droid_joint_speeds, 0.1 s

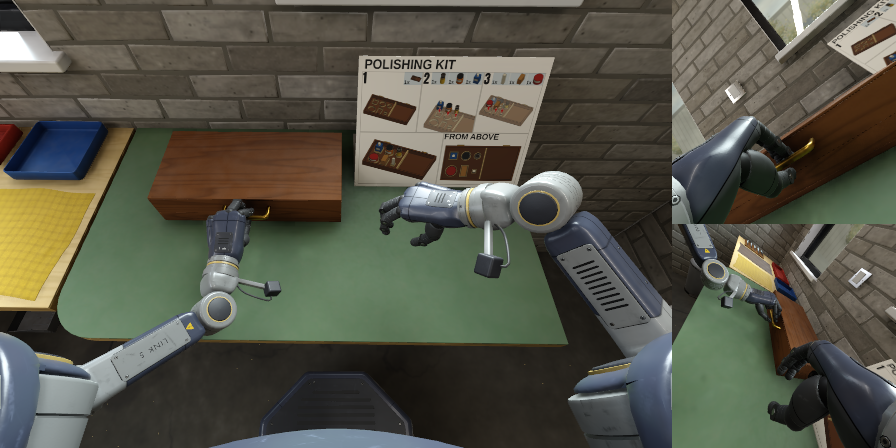R joints 79 47 -92 117 74 -64 -32, 390 -121 163, 9 17 -98, 44 87 20, 39, tips 15 20 124, 23 74 125, 6 74 125, -10 40 66, -22 39 60. L joints 90 39 -140 91 -89 -48 128, 494 200 62, 78 -2 -62, -62 0 -78, 7, tips 15 -33 124, 23 -55 127, 6 -55 124, -10 -43 56, -22 -42 52. Torso joints 630. Base. Head 0 59. Camera 100 0 676, 52 0 -86, 0 -100 0

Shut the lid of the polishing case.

[-0.01, 0.00, 0.01, -0.01, 0.01, 0.00, -0.01, 0.59, 0.000, 0.000, 0.000, 0.000, 0.000, 0.000, 0.000, 0.000, 0.000, 0.000, 0.000, 0.000, 0.000, 0.000, 0.000, -0.01, -0.01, 0.01, -0.01, 0.00, 0.00, 0.00, 0.57, 0.000, 0.021, 0.001, -0.006, -0.027, -0.004, 0.000, -0.037, 0.004, 0.000, 0.004, 0.018, 0.004, 0.003, 0.012, 0.000, 0.000, 0.000, 0.00, 0.00, 0.00]
